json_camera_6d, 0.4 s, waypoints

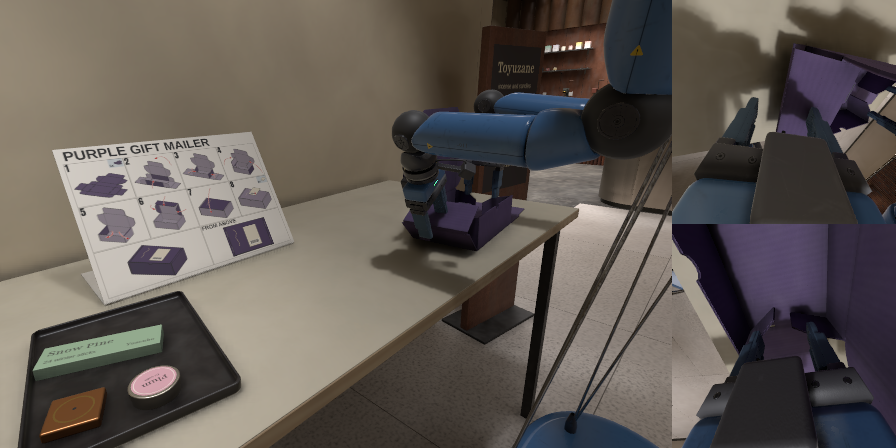R 394 -88 1045, 3 95 32, -77 -18 61, 62. L 212 -9 842, 33 72 62, 54 -68 50, 70. Base. Camera 335, -3 -95 -31
{"right": {"position": [0.394, -0.088, 1.045], "rotation": [-0.637, 0.265, -0.724, -0.770, -0.181, 0.612], "gripper": 0.062}, "left": {"position": [0.212, -0.009, 0.842], "rotation": [-0.776, -0.169, 0.607, 0.540, -0.675, 0.502], "gripper": 0.070}, "base": [0.000, 0.000, 0.000]}

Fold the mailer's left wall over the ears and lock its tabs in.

{"right": {"position": [0.394, -0.081, 1.047], "rotation": [-0.638, 0.259, -0.725, -0.770, -0.190, 0.610], "gripper": 0.062}, "left": {"position": [0.242, -0.023, 0.878], "rotation": [-0.776, -0.172, 0.606, 0.565, -0.615, 0.549], "gripper": 0.056}, "base": [0.000, 0.000, 0.000]}
